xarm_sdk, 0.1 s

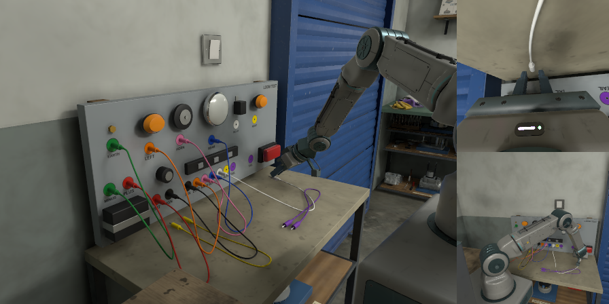R 713 -306 31, 71 3 -70, -4 100 0, 23. Base. Camera 8 620 453, 69 -67 -29, -69 -72 0
arm.set_servo_cartesian([713.0, -305.5, 31.0, 179.7, 45.3, -177.7])
arm.set_gripper_position(181)
base.move(0.0, 0.0, 0.0)

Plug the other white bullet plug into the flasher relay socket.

arm.set_servo_cartesian([714.1, -305.8, 17.2, 179.8, 45.3, -177.7])
